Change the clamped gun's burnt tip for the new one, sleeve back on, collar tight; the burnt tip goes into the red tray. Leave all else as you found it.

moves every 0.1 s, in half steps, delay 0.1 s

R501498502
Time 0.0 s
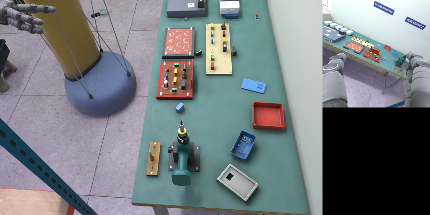C554 R375645462595531500510470405153t500408677i515590678m485590678e215679506

B503500500
B512499500
B524497500
B535495500
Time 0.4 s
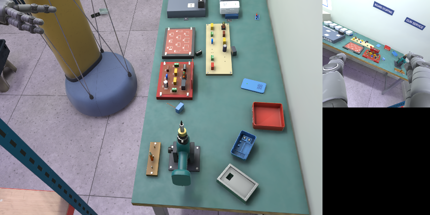C554 R377644461595531500510470405153t500408677i515590678m485590678e217679504

R509502495 B545494500
B553494500
B558493501
B561493501
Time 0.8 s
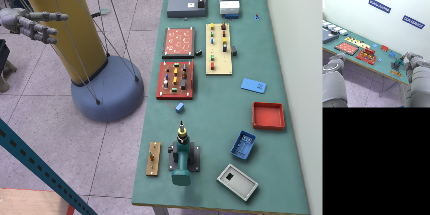C554 R393645446595531500510470405153t500408677i515590678m485590678e231679491

B561493500
B559493500
B554493501
B547494501
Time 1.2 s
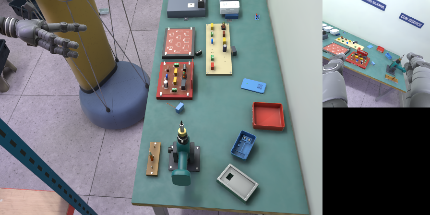C554 R413645428595531500510470405153t500408677i515590678m485590678e250679474

B538495501
B527497500
B515498500
hold
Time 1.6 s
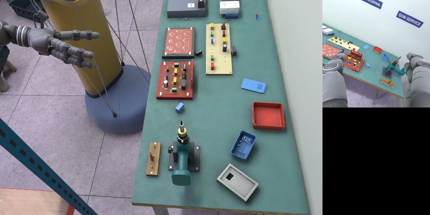C554 R424645418595531500510470405153t500408677i515590678m485590678e263679462

hold
hold
hold
hold
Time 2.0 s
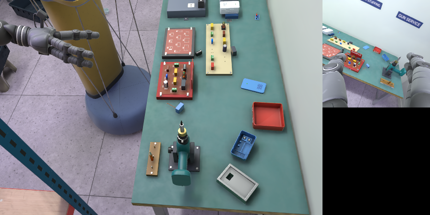C554 R424644419595531500510470405153t500408677i515590678m485590678e264679461

hold
hold
hold
R510500493t500507500i500493500m500493500
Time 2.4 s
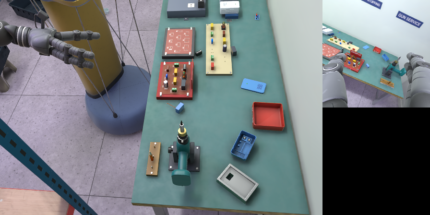C554 R424645418595531500510470405153t500408677i515590678m485590678e264679461

R521502480t500512500i500488500m500488500
R534506466t500511500i500489500m500489500
R545510458t500509499i500490499m500490499
R556512448t500507499i500489499m500489499
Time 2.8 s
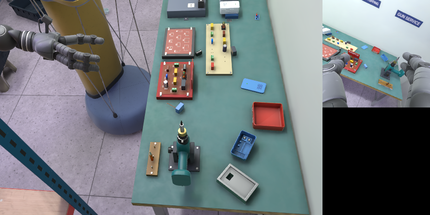C554 R429646413595531501510470405136t500420677i515578679m485578679e266678456

R559512441t500506500i500489500m500489500
R560512438t500506500i500488500m500488500
R560510438t500507500i500488500m500488500
R558510442t500508500i500488500m500488500e532474442
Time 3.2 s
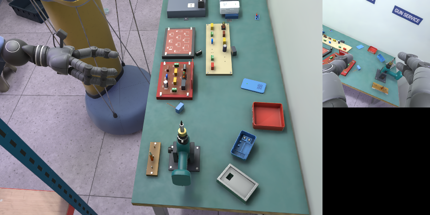C554 R442649399595531501511470405114t500428677i515564678m485564678e274674442

R554510444498500501500t500508500i500488500m500488500e531468443
R551508448497500504500t500509500i500488500m500488500e533468444
R549506451497500506500t500509500i500488500m500488500
R544506456496498509500t500509500i500488500m500488500
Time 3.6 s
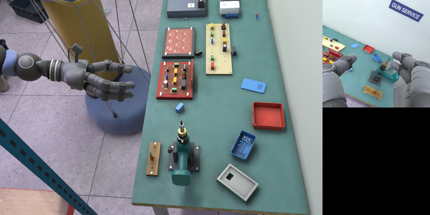C554 R453651388595533502512470405092t500437677i515551678m485551678e282668428

R540504460495496512500t500510500i500488500m500488500
R537502467494494514500t500509500i500488500m500488500
R532502471493492517500t500511500i500488500m500488500
R527500474493492517500t500512500i500495500m500495500e527414440
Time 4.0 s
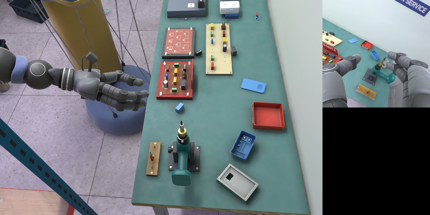C554 R462653378591541504518468407066t500449677i515537678m485537678e289655414

R523498479492492520500t500512500i500495500m500495500e521392441
R515498485493492517500t500512500i500496500m500496500e515396451
R509496491494494514500t500512500e512420467
R505498493495496512500t500506499i500494499m500494499e519454476
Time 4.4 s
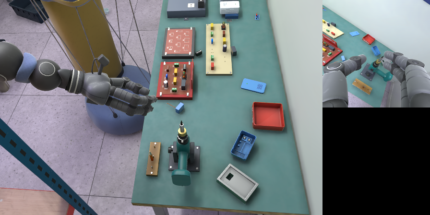C554 R467655373584554508529467410042t500464677i515529678m485529678e294633402

R506496494495494512500t500502500i500499500m500499500e524476481
R507498496495494512500t500502500
R509496495496494514500
R509496495496494514500
